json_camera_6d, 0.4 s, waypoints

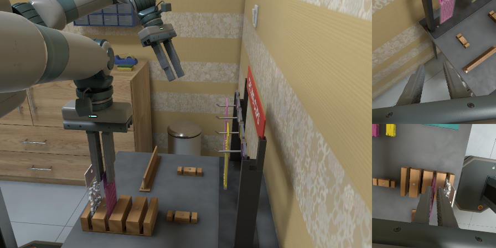R -178 112 688, -1 91 42, -99 -5 10, 12. L -34 -161 1025, 41 91 12, -56 35 -76, 40. Base. Camera 540, 1 -91 -42
{"right": {"position": [-0.178, 0.112, 0.688], "rotation": [-0.108, 0.420, -0.901, -0.994, -0.051, 0.096], "gripper": 0.012}, "left": {"position": [-0.034, -0.161, 1.025], "rotation": [0.725, -0.242, -0.645, -0.556, 0.347, -0.755], "gripper": 0.040}, "base": [0.000, 0.000, 0.000]}

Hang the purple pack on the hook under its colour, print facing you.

{"right": {"position": [-0.178, 0.104, 0.683], "rotation": [-0.109, 0.419, -0.901, -0.994, -0.050, 0.096], "gripper": 0.000}, "left": {"position": [-0.034, -0.160, 1.025], "rotation": [0.725, -0.242, -0.645, -0.556, 0.347, -0.755], "gripper": 0.040}, "base": [0.000, 0.000, 0.000]}
